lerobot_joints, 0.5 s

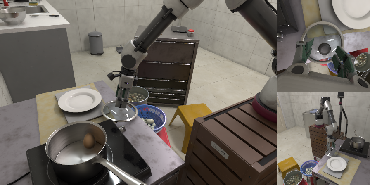R joints -55 45 97 1 25 -11, 690 411 83, 12 19 -98, 90 -43 3, 70. Camera 8 711 597, 73 -42 -54, -49 -87 3
{"j1.pos": -54.7, "j2.pos": 45.4, "j3.pos": 96.5, "j4.pos": 1.1, "j5.pos": 25.2, "j6.pos": -11.3, "grip.pos": 63}

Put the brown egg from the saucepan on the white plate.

{"j1.pos": -60.2, "j2.pos": 40.6, "j3.pos": 92.6, "j4.pos": 1.2, "j5.pos": 36.6, "j6.pos": -21.3, "grip.pos": 57}
